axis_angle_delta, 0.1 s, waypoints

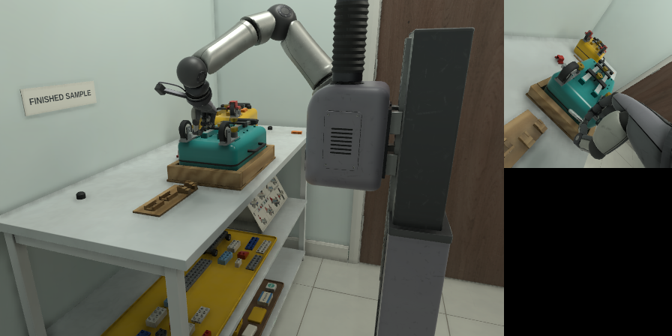R 438 -77 930, 14 0 -99, 2 -100 0, 4, tips 15 26 90, 15 47 92, 6 38 52, -8 36 47. Base. Camera -31 799 1153, 33 -89 -31, -94 -34 -1

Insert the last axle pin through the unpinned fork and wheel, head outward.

position: -3.4 -3.0 4.2; rotation: -0.11 0.96 0.27 0.4; gripper: 0.0; thumb: 0.0 0.4 -0.2; index: 0.0 -0.6 -0.3; middle: 0.0 0.0 0.0; ring: 0.0 -0.1 0.1
base: -0.1 0.1 0.0
